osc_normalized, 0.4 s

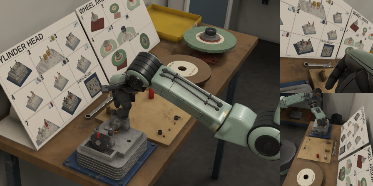R 666 140 114, 6 -3 -100, 89 -45 7, 5, tips 23 39 128, 24 73 131, 8 53 90, -13 48 80. Camera -164 904 918, 59 -60 -55, -69 -72 5

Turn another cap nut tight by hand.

[0.073, 0.090, 0.000, 0.000, 0.000, -0.003, 0.91, 0.000, 0.000, 0.000, 0.000, 0.000, 0.000, 0.000, 0.000, 0.000, 0.000, 0.000, 0.000]
